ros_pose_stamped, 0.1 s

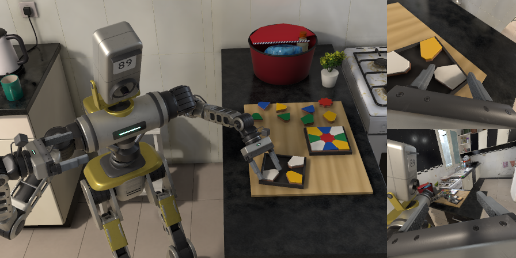R 333 -217 1315, -4 99 -9, 100 5 3, 110. L 286 444 864, 77 4 -64, 6 -100 0, 74. Base. Camera 1400 -375 2131, -72 34 -61, 47 88 -7
right_pose: {position: {x: 0.3334, y: -0.2173, z: 1.3145}, orientation: {x: -0.504, y: -0.541, z: -0.473, w: 0.480}}
right_gripper: {position: 0.1100}
left_pose: {position: {x: 0.2860, y: 0.4443, z: 0.8640}, orientation: {x: -0.904, y: -0.025, z: -0.426, w: 0.012}}
left_gripper: {position: 0.0739}
base: {forward: 0.0000, left: 0.0000, turn_left: 0.000}

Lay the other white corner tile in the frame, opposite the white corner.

right_pose: {position: {x: 0.3335, y: -0.2171, z: 1.3144}, orientation: {x: -0.504, y: -0.541, z: -0.472, w: 0.480}}
left_pose: {position: {x: 0.2857, y: 0.4443, z: 0.8631}, orientation: {x: -0.905, y: -0.025, z: -0.425, w: 0.012}}
left_gripper: {position: 0.0889}
